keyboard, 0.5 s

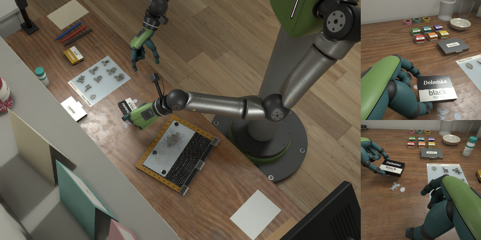R -99 1394 1007, 23 83 -50, -91 1 -41, 49, tips 15 3 125, 15 91 126, 6 44 74, -10 40 66, -21 39 60. L -145 1423 807, -39 80 45, 76 1 64, 30, tips 13 -15 124, 16 -76 125, 6 -45 62, -11 -43 56, -22 -42 50. Camera 1479, 2 88 48, 100 -2 0

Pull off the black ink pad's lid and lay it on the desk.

R> d16 f23 s35 z3 L> d67 f15 w65 e7 x15 thumb 1 -6 -4 index 1 6 -3
